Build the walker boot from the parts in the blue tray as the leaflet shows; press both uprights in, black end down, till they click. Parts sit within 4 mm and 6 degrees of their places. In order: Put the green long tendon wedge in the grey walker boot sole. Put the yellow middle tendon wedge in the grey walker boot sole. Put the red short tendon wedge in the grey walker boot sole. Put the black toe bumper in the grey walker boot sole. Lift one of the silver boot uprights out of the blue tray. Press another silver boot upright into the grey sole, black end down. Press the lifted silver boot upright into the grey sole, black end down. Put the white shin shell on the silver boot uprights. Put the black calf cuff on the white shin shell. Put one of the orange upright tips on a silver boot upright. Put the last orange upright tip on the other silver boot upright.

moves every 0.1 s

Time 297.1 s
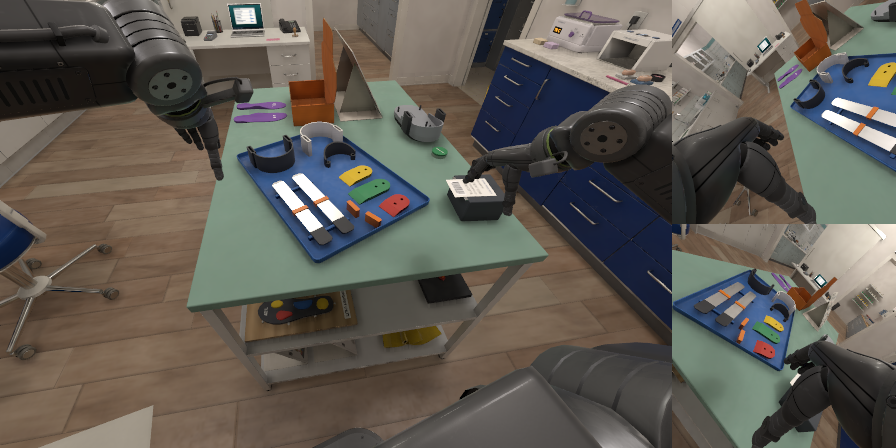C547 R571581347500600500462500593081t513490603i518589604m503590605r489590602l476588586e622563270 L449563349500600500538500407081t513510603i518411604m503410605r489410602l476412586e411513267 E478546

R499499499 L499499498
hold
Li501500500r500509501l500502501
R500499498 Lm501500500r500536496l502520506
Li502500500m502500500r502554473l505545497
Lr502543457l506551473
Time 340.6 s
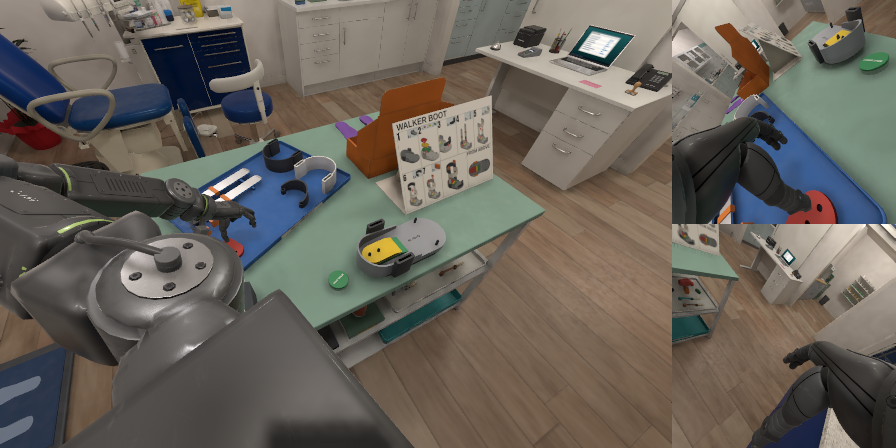C549 R643588207500600500572500569081t513489603i520589604m505590605r491533555l482532550e584564133 L431643367501600500432501426067t513501605i520421606m505421605r492466555l482467550e398547303 E548549

L454537502500474501500
L472533501500485501500
L487522501
L495512501
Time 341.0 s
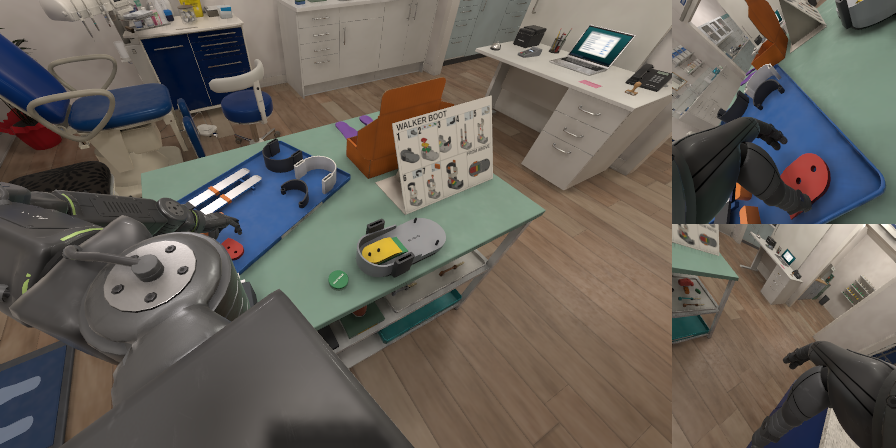C549 R643588207500600500572500569081t513489603i520589604m505590605r491533555l482532550e584564133 L422653367501600500447500415067t513501605i520421606m505421605r492466555l482467550e397555299 E548549

hold
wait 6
L501500500
hold
hold
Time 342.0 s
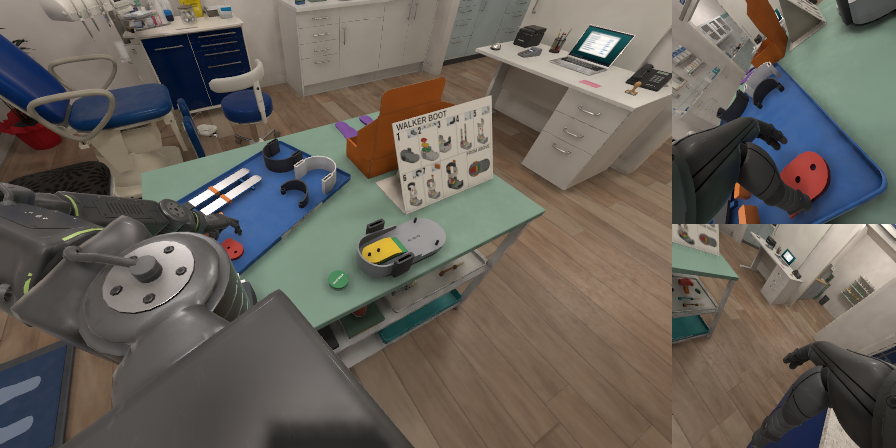C549 R643588207500600500572500569081t513489603i520589604m505590605r491533555l482532550e584564133 L422654368500600500447500415067t513501605i520421606m505421605r492466555l482467550e397556300 E548549

hold
L501511501500499500500
L501522501
L502527501
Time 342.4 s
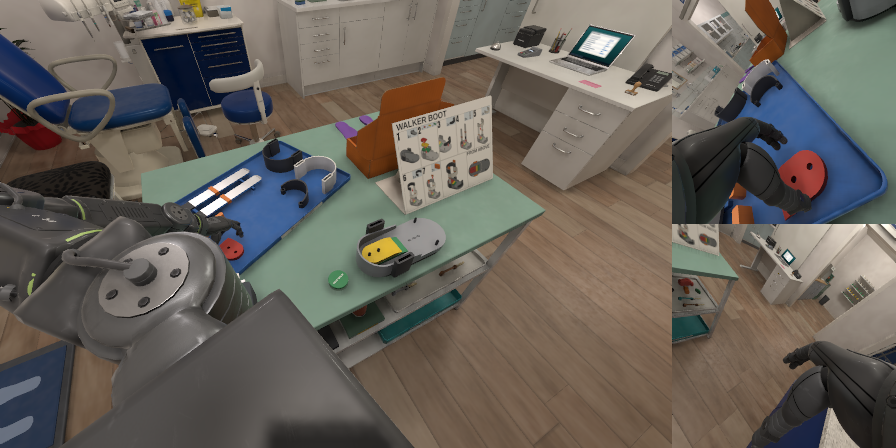C549 R643588208500600500572500569081t513489603i520589604m505590605r491533555l482532550e584564133 L422658368500600500448500415067t513501605i520421606m505421605r492466555l482467550e398558301 E548549

L502522502501501499500e502532493
L502517501e500547473
L500515499500500500500e501550466
L498512498e503540474
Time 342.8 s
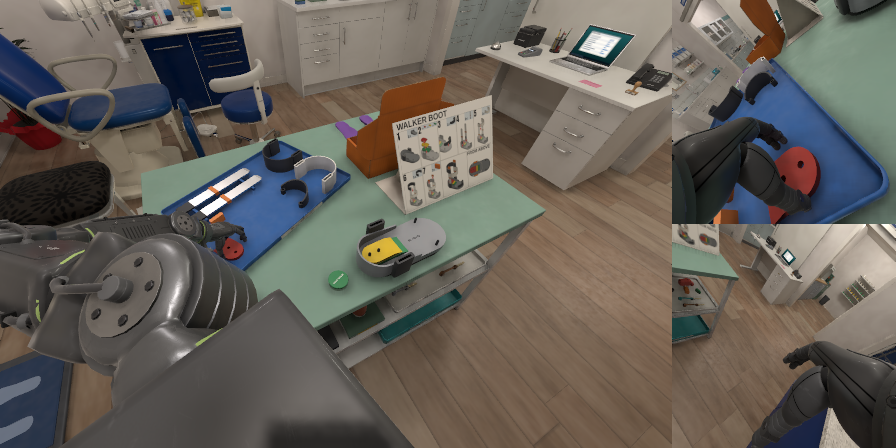C549 R643588207500600500572500569081t513489603i520589604m505590605r491533555l482532550e584564133 L423663368501600500447501415067t513501605i520421606m505421605r492466555l482467550e398571295 E548549

Le503522486
hold
hold
L500500500
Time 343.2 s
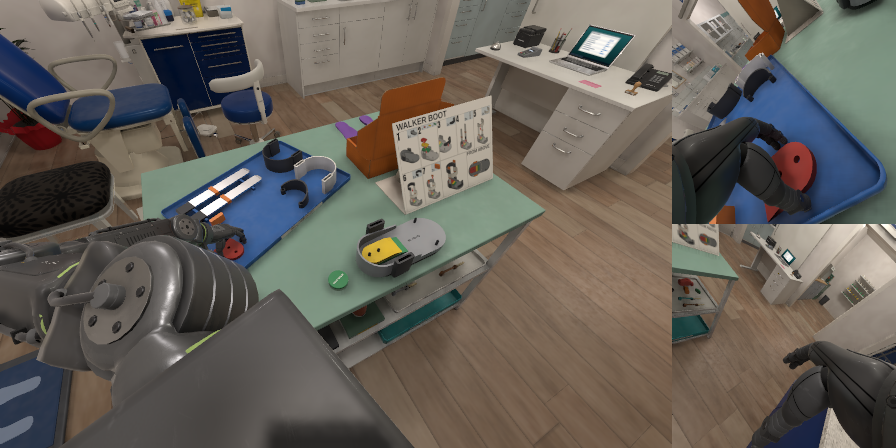C549 R643589207500600500572500569081t513489603i520589604m505590605r491533555l482532550e584564133 L422665368501600500447500415067t513501605i520421606m505421605r492466555l482467550e399577292 E548549

hold
Lt500495500i500505500m500505500
Lt500489500i500510500m500511500
Lt500489500i500511500
Lt500492500i500502500m500503499r500500499l500500499
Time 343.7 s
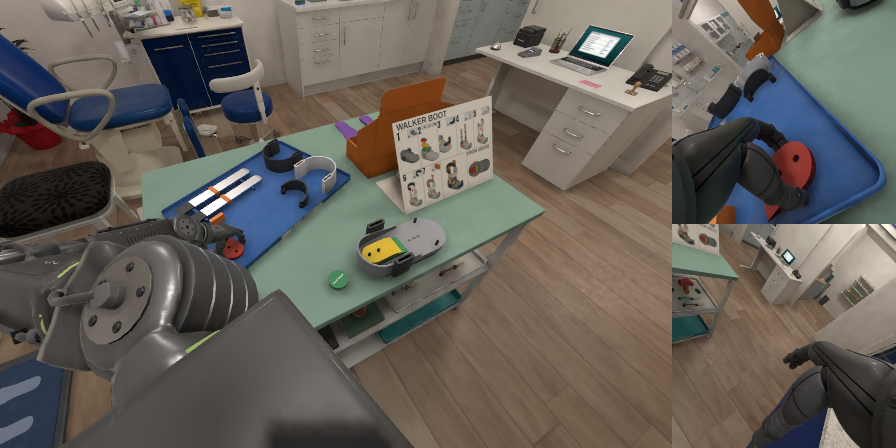C549 R643589208500600500572500569081t513489603i520589604m505590605r491533555l482532550e584564133 L422665368501600500447500415056t513496605i520427606m505427606r492466555l482467550e399577292 E548549

Lt501477498i499507500m500508498r500500498l500500498
Lt502463493i499514499m500515497r500500497
Lt503463492i499517499m500518497l501500498
Lt503462490i499520497m499521495r500500498l501500498
Lr500500498
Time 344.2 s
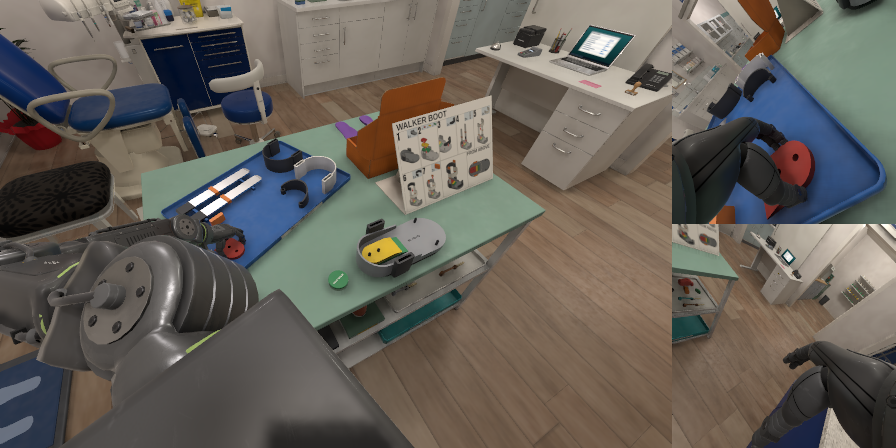C549 R643589207500600500572500569081t513489603i520589604m505590605r491533555l482532550e584564133 L422665368501600500447500415053t513493605i520427605m505427605r492466552l483467547e399577292 E548549

Lr500500498l500500498
Li498520498r500500498l500500498
Lt503465491i498518498m500519496r499500498
L500499500t502468493i499516499m500517497r499500498l500500498
Lt502471494i499515499m500516497r500499498
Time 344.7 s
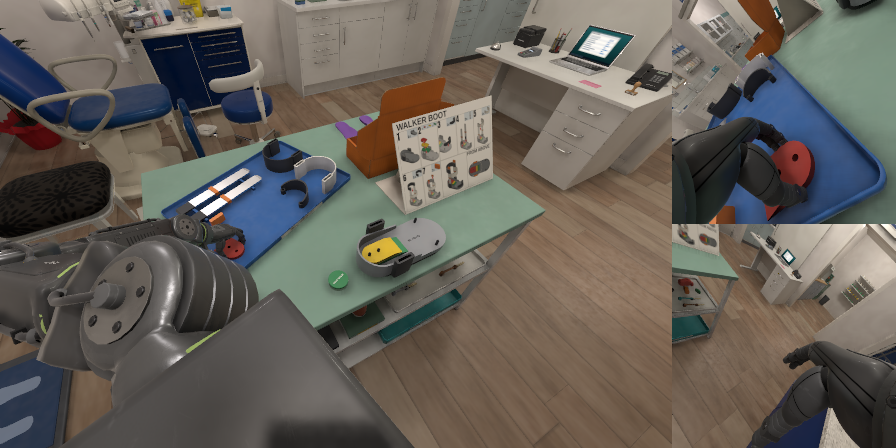C549 R643589207500600500572500569081t513489603i520589604m505590605r491533555l482532550e584564133 L422665368501600500447500415054t513493605i520427605m505427605r492466549l482467545e399577292 E548549

L501493499t502473495i499514499m500515497l500499499
L503481499t501475496i499513499m500514498r500499499l500499499
L514470498500506500500
L531463496500518500500r499499499l500499499
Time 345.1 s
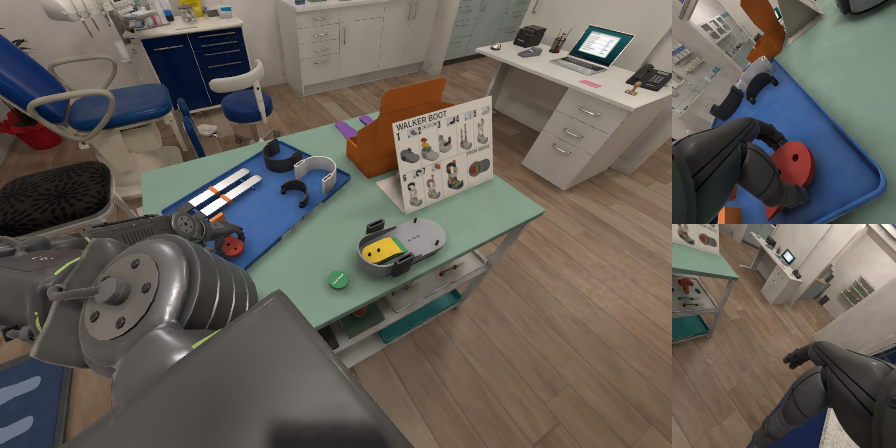C549 R643588207500600500572500569081t513489603i520589604m505590605r491533555l482532550e584564133 L424660368500600500446500416054t513494605i520427605m505427605r492465548l482466543e397572292 E548549

L550461494500530500500
L564460493500539500500t501473495i499514499r500499499
L573460492500543500500t501470494i499515499m500516497
L577460492500545499500t502469494i499516499
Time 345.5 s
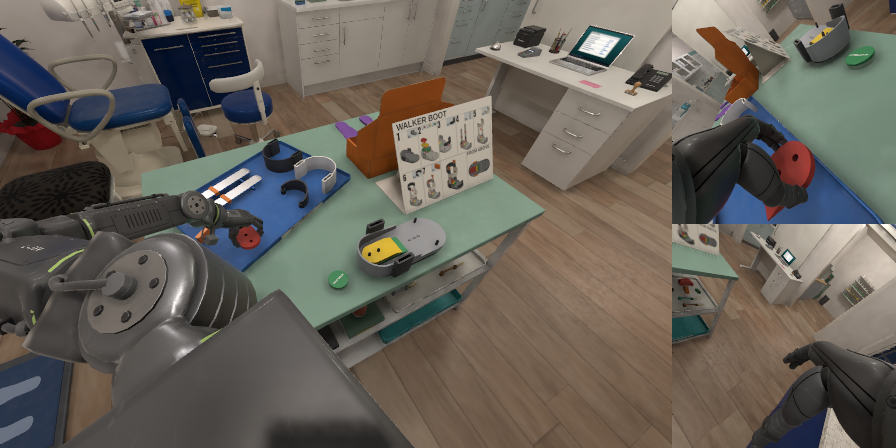C549 R643589208500600500572500569081t513489603i520589604m505590605r491533555l482532550e584564133 L441648366500600500420500440054t513493604i520427605m505427605r492464547l482465543e397568295 E548549

L579462491499546499500t502468494m500517497
L580466490499547499500
L581472490500548500500
L581479491500548500500e540475570
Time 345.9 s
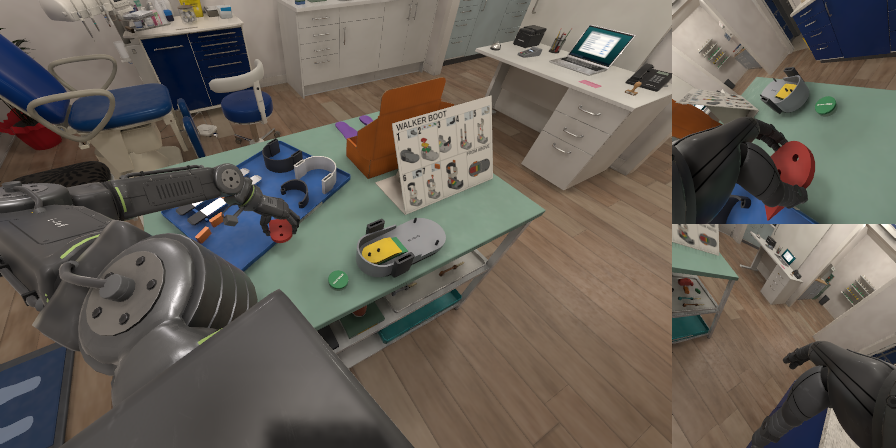C549 R643589208500600500572500569081t513489603i520589604m505590605r491533555l482532550e584564133 L467637364500600500401500487054t513494605i520427605m505427605r492464547l482465542e402565309 E548549

L580487491500548500500e553468577
L581497490499548499500
L582505489499548499500
Re500499500 L583510489499547499500e589492562
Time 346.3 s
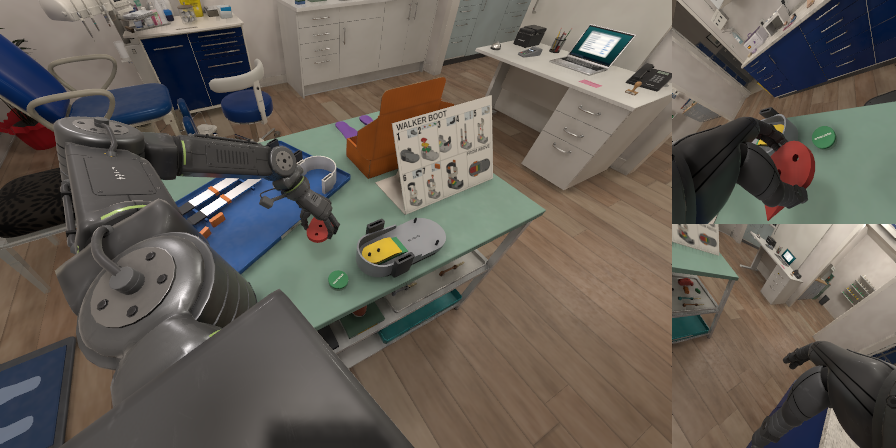C549 R643588207500600500572500569081t513489603i520589604m505590605r491533555l482532550e584564133 L492635361499600500408499539054t513494605i520427605m505427605r492464547l482465542e421556333 E548549

L581513489500546499500
L579514488500545499500t502469494i499515499m500516497
L569514489500540499500
L555514491500532499500
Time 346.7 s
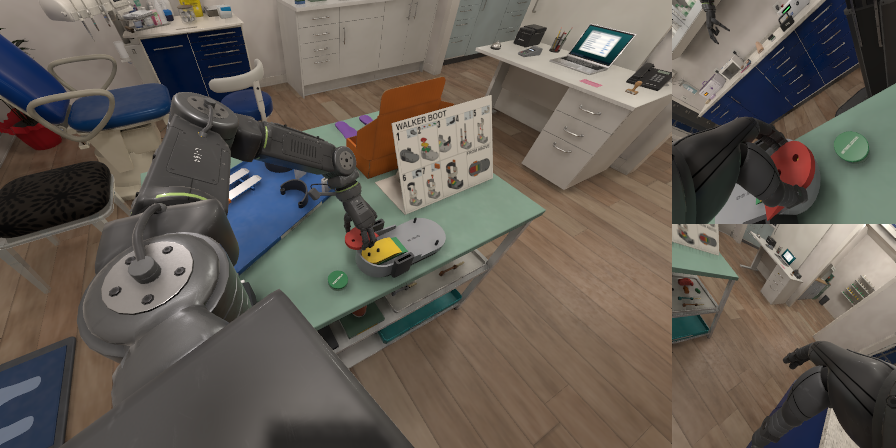C549 R643589207500600500572500569081t513489603i520589604m505590605r491533555l482532550e583564132 L516639359499600500438500578054t513494604i520427605m506427605r492464547l482465542e450557347 E548549

L536515493500521499500
L519517495
L508515498
L502510499
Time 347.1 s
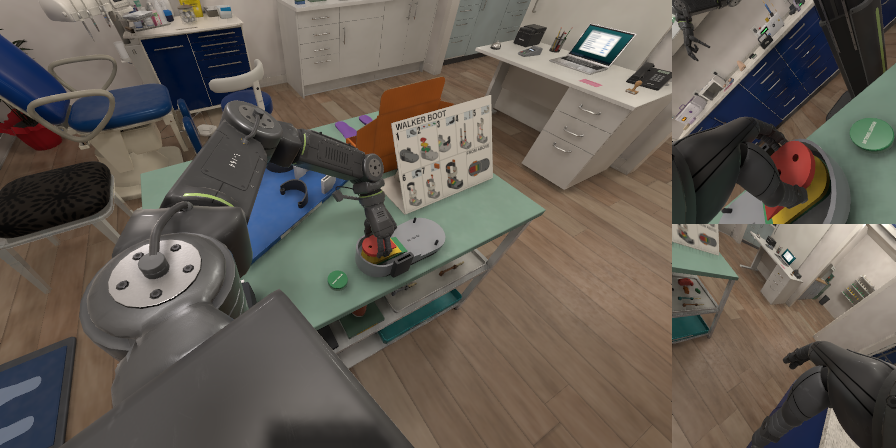C549 R642589207500600500572500569081t513489603i520589604m505590605r491533555l482532550e583564133 L526644357500600499453501588054t513494604i520427605m506427605r492464547l482465542e463561349 E548549

hold
hold
L499500500
hold
hold
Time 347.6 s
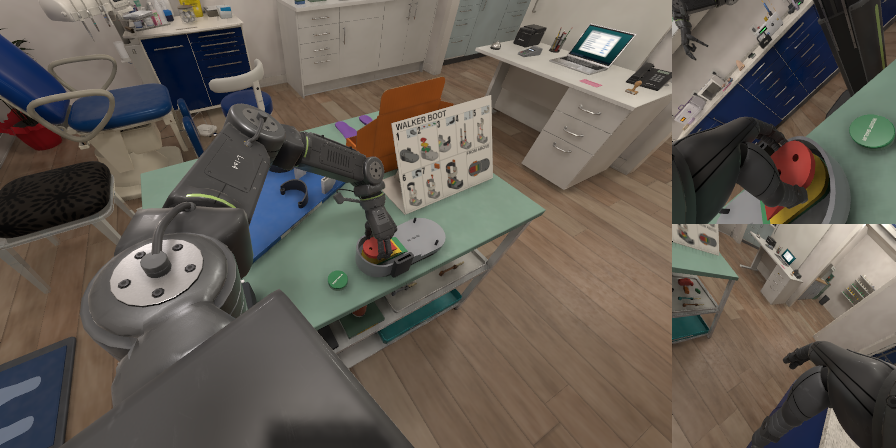C549 R643589207500600500572500569081t513489603i520589604m505590605r491533555l482532550e583564133 L526646357500600500453500588054t513494604i520427605m506427605r492464547l482465542e464562349 E548549

hold
hold
L498500499
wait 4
L499502501500501500500
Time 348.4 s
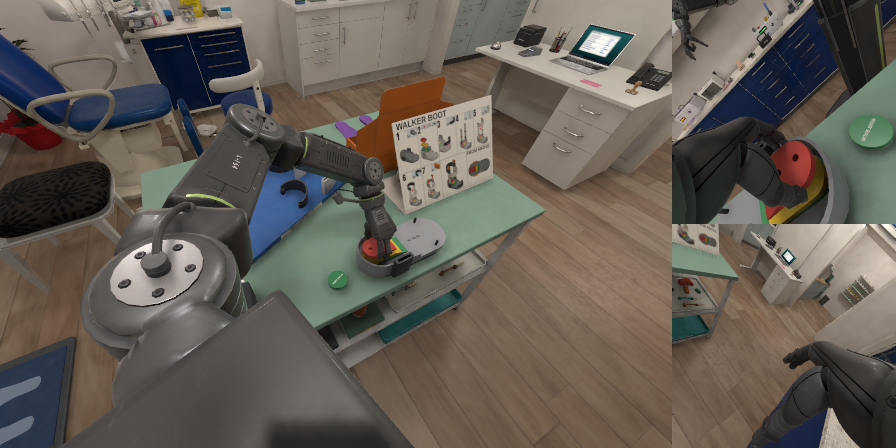C549 R643589207500600500572500569081t513489603i520589604m505590605r491533555l482532550e583564133 L526646357500600500453500588054t513494604i520427605m506427605r492464547l482465542e464562349 E548549

L498505502
L498507502499502499500
L499509501
L499511500
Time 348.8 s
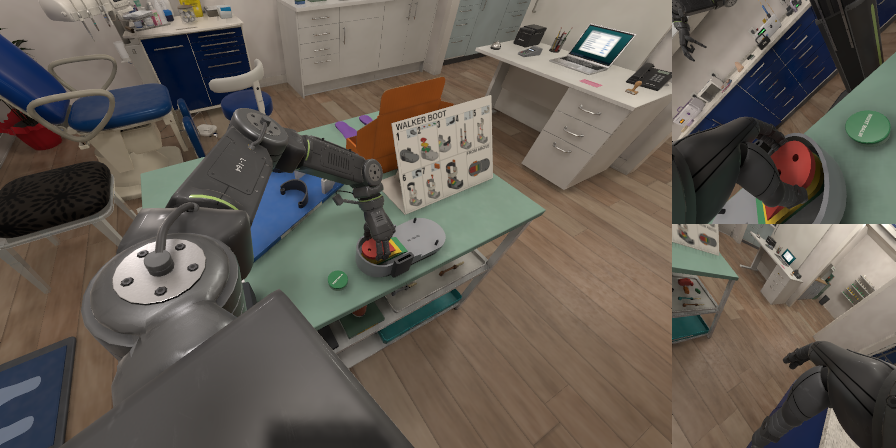C549 R643589207500600500572500569081t513489603i520589604m505590605r491533555l482532550e583564133 L526648358501600499455501589054t513494604i520427605m506427605r492464547l482465542e465564349 E548549

L499514499500500500500
L499511499
hold
hold
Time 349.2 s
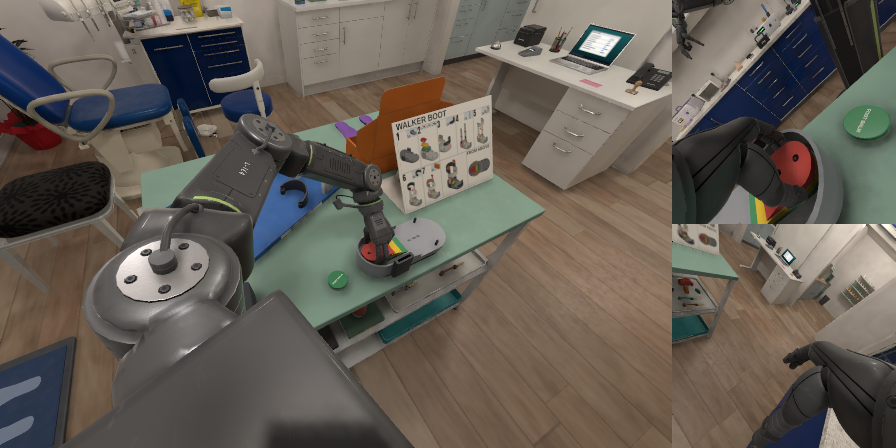C549 R642589207500600500572500569081t513489603i520589604m505590605r491533555l482532550e583564132 L526652358500600499455501589054t513494604i520427605m506427605r492464547l482465542e466566348 E548549

hold
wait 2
R499501501e502503502
R498503505501500501500e504505504
R498506509e506507506 Lt503469494m499516497
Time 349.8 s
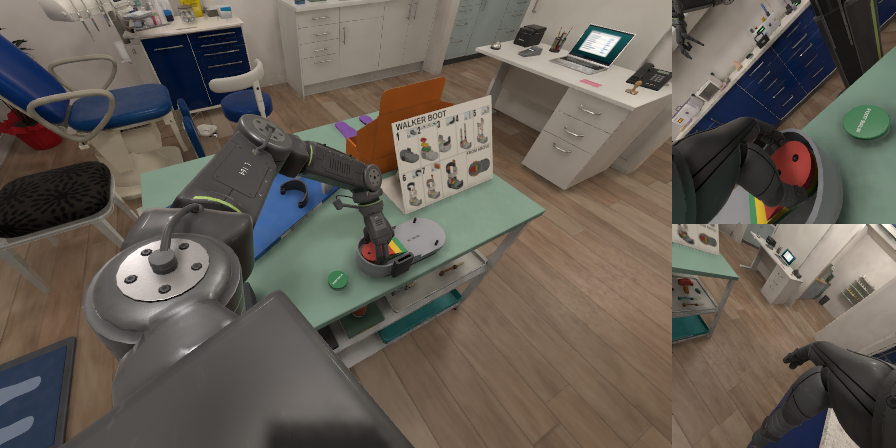C549 R642589208500600500572500569081t513489603i520589604m505590605r491533555l482532550e583565133 L526652358500600499455501589054t513494604i520427605m506427605r492464547l482465542e466566348 E548549

R497508514502500502500e508506507
R496510519503500502500e510507509
R496512523503500503500e512508511
R495513527503500503500e514508513
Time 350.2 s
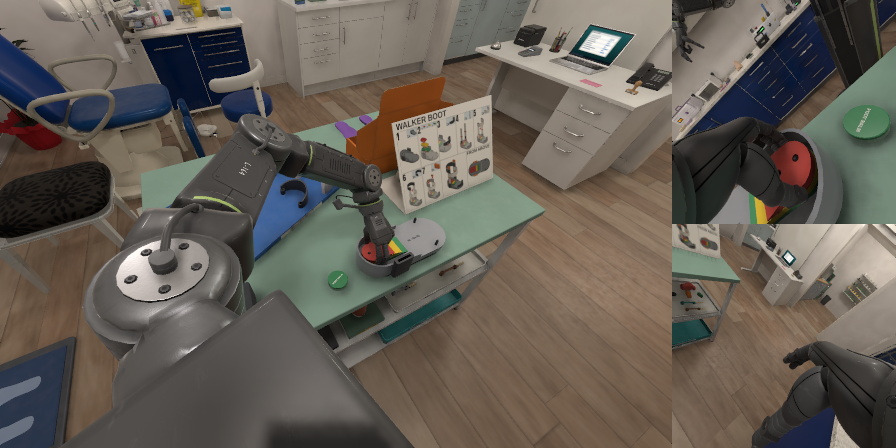C549 R642592213497600502573500569081t513489603i520589604m505590605r491533555l482532550e586567135 L526652358500600499455501589054t513494604i520427605m505427605r492464547l482465542e466566348 E548549

R494513531503500503500e517508517
R493513534e518507518
R492512535502499501500e518505518
R492510534e519502520
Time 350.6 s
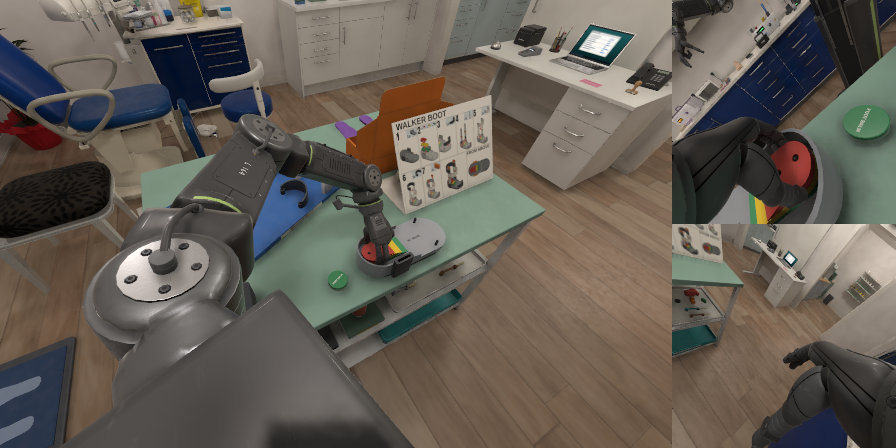C549 R640597224494600504572501569081t513489603i520589604m505590605r491533555l482532550e591569141 L526652358500600499455501589054t513494604i520427605m505427605r492464547l482465542e466566348 E548549

R493509533e519499520
R493507531500500499500e518497518
R494506527499500499500e517496518
R495505523499500498500e515493516
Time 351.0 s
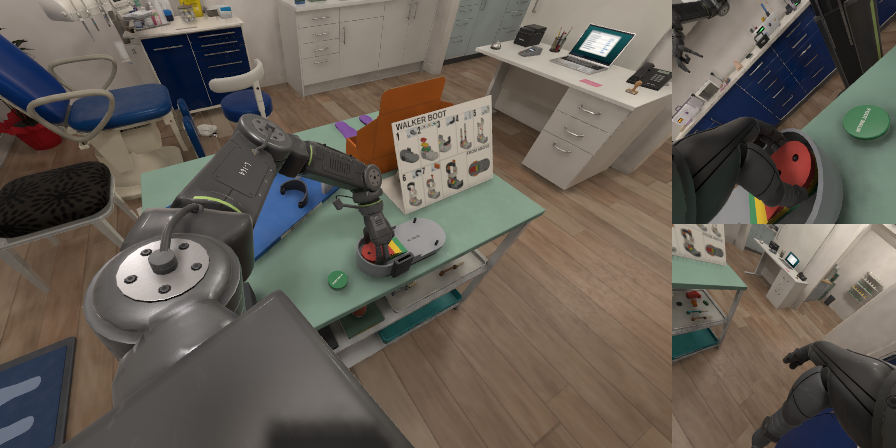C549 R638600234495600504572501569081t513489603i520589604m505590605r491533555l482532550e597569146 L526652357500600499455501589054t513494605i520427605m505427605r492464547l482465542e466566348 E548549

R496504519499500498500e513491513
R497503515498501497500e512490512
R499502511498501497500e510491510
R499502508498502497500e508492508
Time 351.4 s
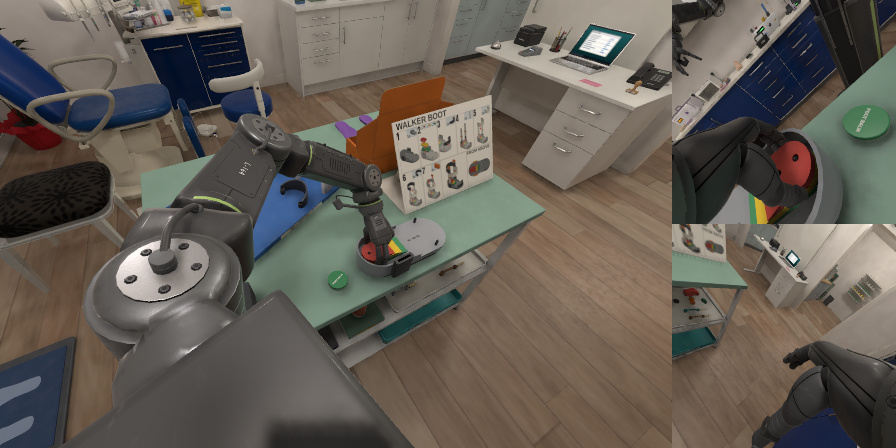C549 R637601240497600501573501569081t513489603i520589604m505590605r491533555l482532550e601565150 L526652357500600499455501589054t513494605i520427605m505427605r492464547l482465542e466566348 E548549

R500501505e506493507
R500501503499501498500e504494504
hold
hold
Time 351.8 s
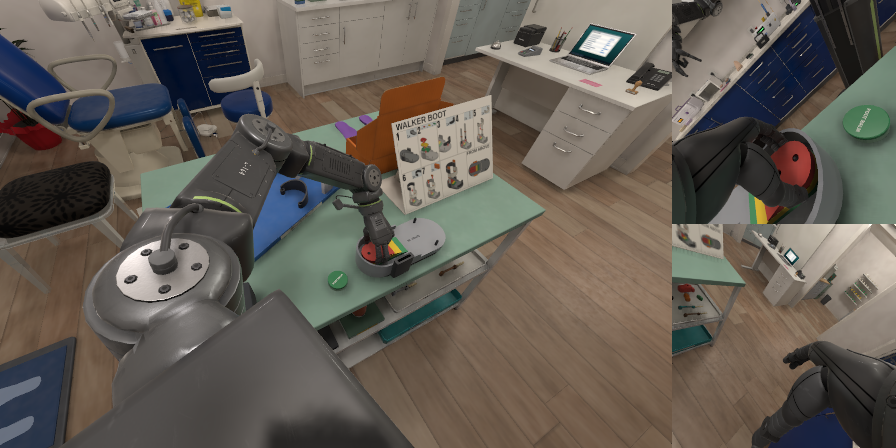C549 R638602241500600500574500568081t513489603i520589604m505590605r491533555l482532550e602563152 L526652357500600499455501589054t513494605i520427605m505427605r492464547l482465542e466566348 E548549

hold
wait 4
R498499499
R498498498
hold
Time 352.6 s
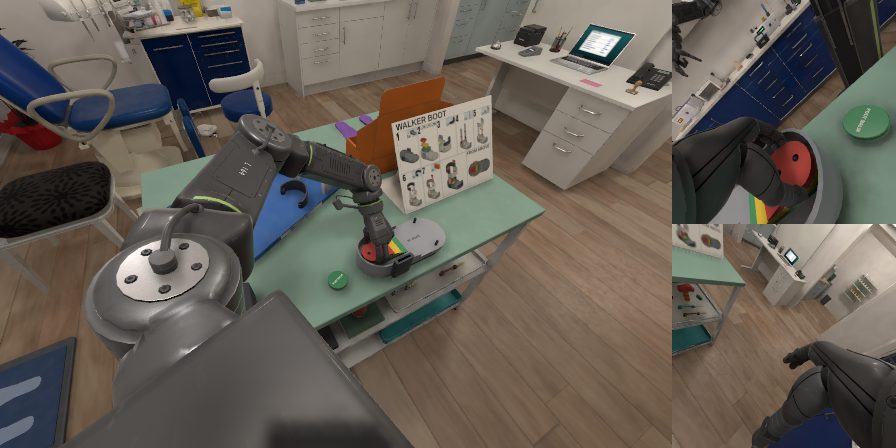C549 R638602241500600500574500568081t513489603i520589604m505590605r491533555l482532550e602563152 L526652357500600499455501589054t513494605i520427605m505427605r492464547l482465542e466566348 E548549

hold
hold
Lt501473496i499513499m500514498
Lt500489500i500505500m500506500
L499498500t500501500i500499500m500499500
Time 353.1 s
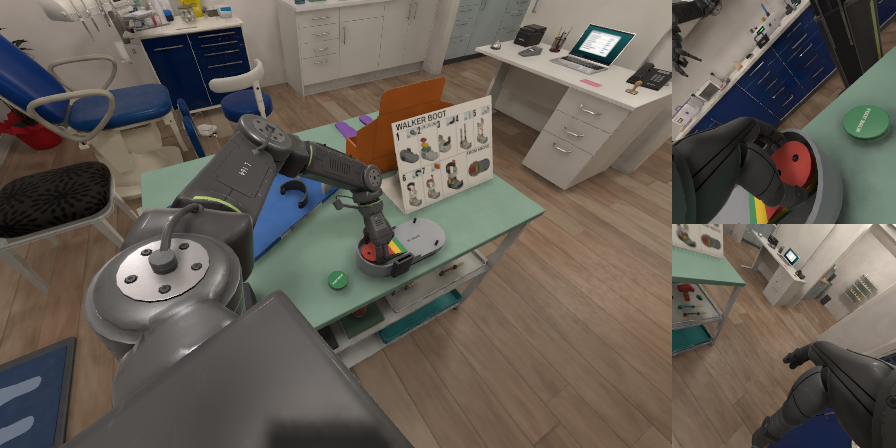C549 R637601241500600500573500568081t513489603i520589604m505590605r491533555l482532550e602563151 L526652357500600499455501589055t513495605i520427605m505427605r492464547l482465542e466566348 E548549

Lm500499500
Lt501501500i500498500m500498500
Lt500501500i500498500m500498500
Lt500504500i500496500m500496500
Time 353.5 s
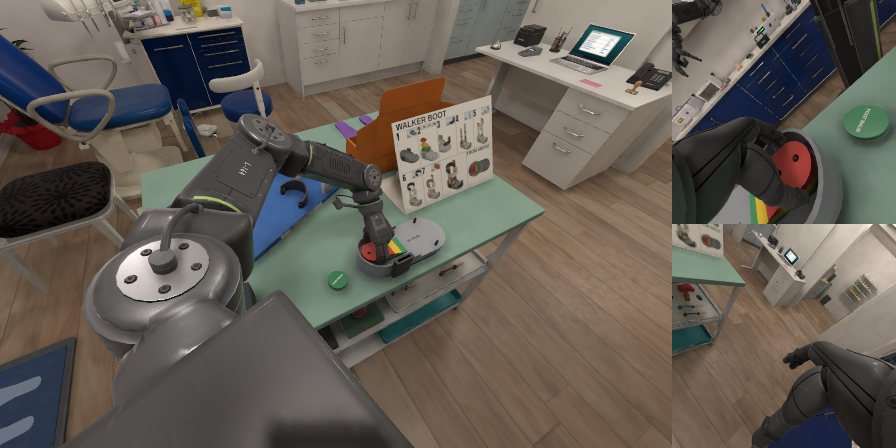C549 R638601241500600500573500568081t513489603i520589604m505590605r491533555l482532550e602563151 L526652358500600499455501589060t513497605i520424605m505424605r492464547l482465542e466566348 E548549

R499499498 L499497499t500506500i500494500m500494500r500502502l500501501
R500495488 L499488499t500504500i500496500m500497500r500502505l500502504
R502490474 L499476499i500499500r500501504l500501503
R505483455 L499464499i500501500m500501500r500500503l501501505
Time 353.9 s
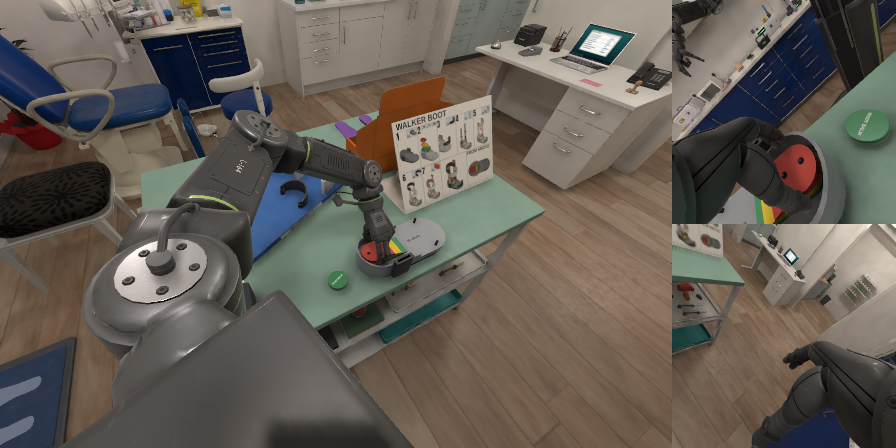C549 R638600236500600500573500568081t513489603i520589604m505590605r491533555l482532550e600560149 L525647357500600499455501589069t513502604i520420605m505420605r492466551l482467546e464564348 E548549

R506477439500499500500 L496457501500499500500t500499500r500500502
R508473431 L486459508500491500500l501500503e475478500
R508472431e453440467 L474464518500481500500r500500502
R507476442 L460471530500470500500l500500501
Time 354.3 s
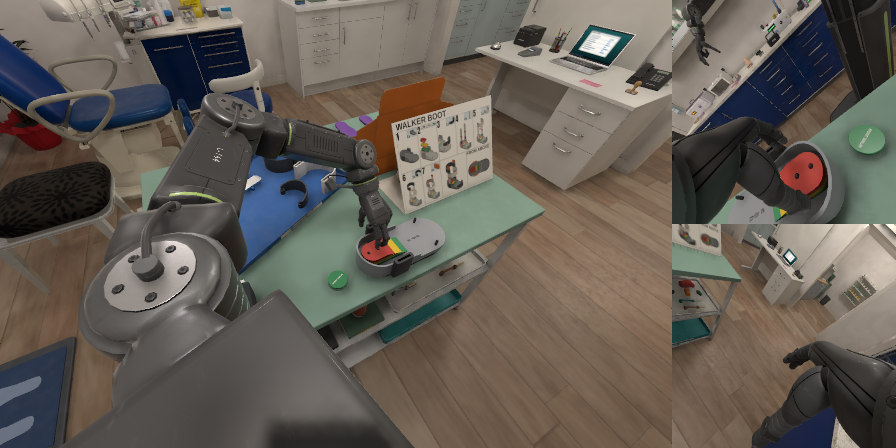C549 R641592216500600500573500569081t513489603i520589604m505590605r491533555l482532550e588540137 L521635361500600500444501583067t513501605i520421605m505421605r492466553l482467549e457558349 E548549

R505481456 L449475539500462500500r500500502l500500501
R502488473500500500500 L442478544500457500500
L439478546500455500500
L438478547500454500500r500500501
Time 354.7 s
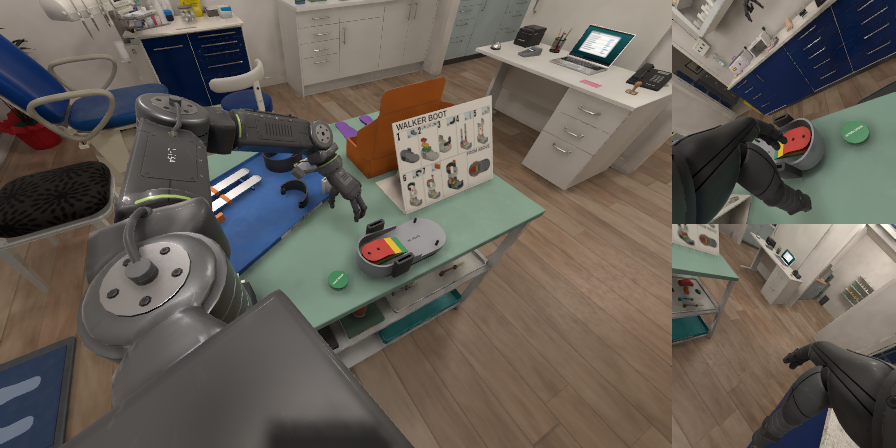C549 R642588207500600500573500569081t513489603i520589604m505590605r491533555l482532550e581532133 L504627375501600500413501549067t513501605i520421605m505421605r492466555l482467550e438555343 E548549

L438478546500454500500
R500500498 L438478546500454500500
L437478546500454500500
L437478546500454500500
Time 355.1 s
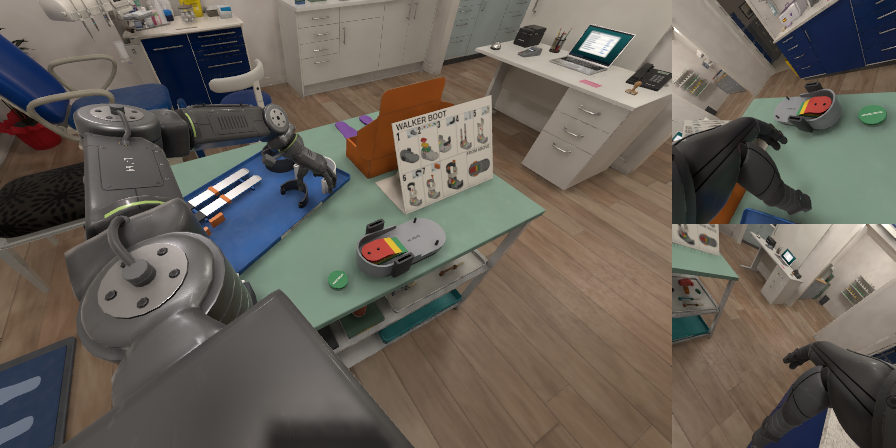C549 R642588207500600500573500569081t513489603i520589604m505590605r491533555l482532550e580532133 L484621390501600500400501500067t513501605i520421605m505421605r492466555l482467550e424554335 E548549

L438479546500454500500
L438478547500454501500
L438478547500454501500e487502487
L438478547501454501500e492502491
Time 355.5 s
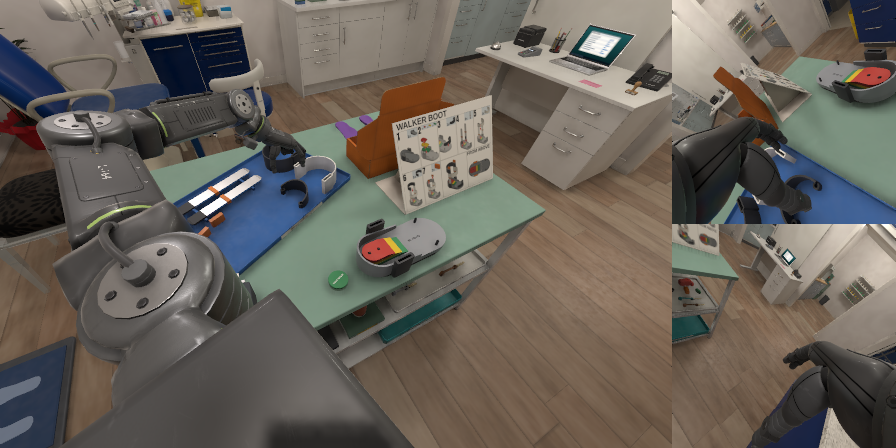C549 R642588207500600500573500569081t513489603i520589604m505590605r491533555l482532550e581532133 L464614405501600499413500451067t513501605i520421605m505421605r492466555l482467550e417554330 E548549

L439478546501455501500e496502496
L442479544501457501500
L446481540501460501500
L457484532501467501500
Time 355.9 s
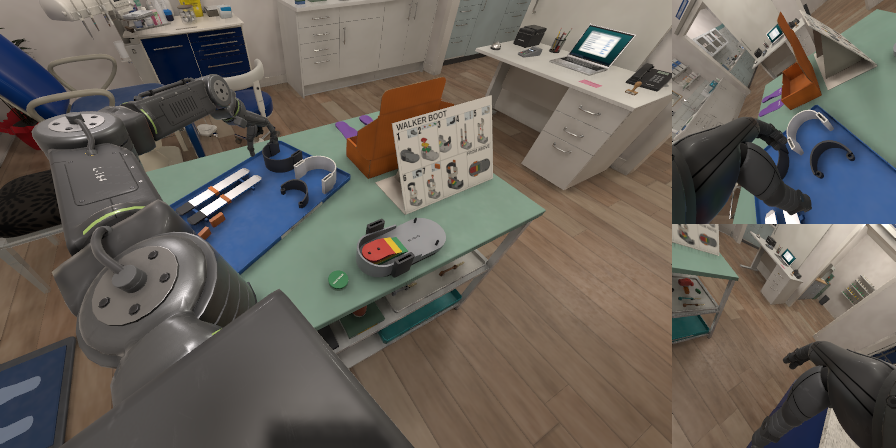C549 R643588207500600500573500569081t513489603i520589604m505590605r491533555l482532550e581532133 L446607419501600499444500417067t513501605i520421605m505421605r492466555l482467550e417554329 E548549

L468488524501475501500
L481492515501485501500
hold
hold
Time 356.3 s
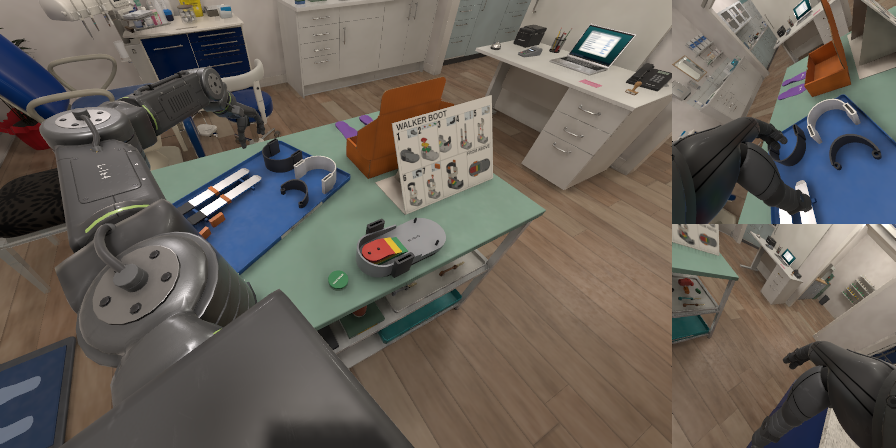C549 R642588207500600500573500569081t513489603i520589604m505590605r491533555l482532550e581532133 L439605424501600500460500409067t513501605i520421605m505421605r492466555l482467550e418554331 E548549

hold
hold
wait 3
R500500498 L501499498
hold
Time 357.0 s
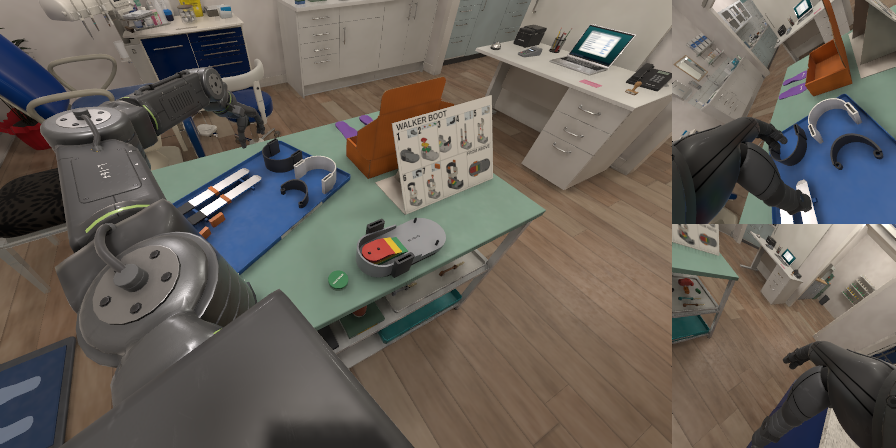C549 R643588207500600500573500569081t513489603i520589604m505590605r491533555l482532550e581532133 L439605424500600500460500408067t513501605i520421605m505421605r492466555l482467550e418554331 E548549

hold
R500500499
hold
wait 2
B504499500
